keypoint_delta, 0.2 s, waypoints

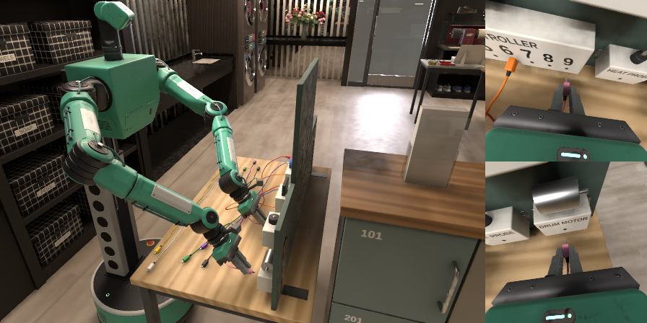R 3 770 775, 61 77 -19, -30 1 -95, 13. L 79 769 1014, 62 76 -18, -29 1 -96, 13. Base. Camera 1649, 0 45 89, 100 1 0

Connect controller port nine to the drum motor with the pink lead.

R511494492494503491502502515 L509495503504498511498498486 B500500500
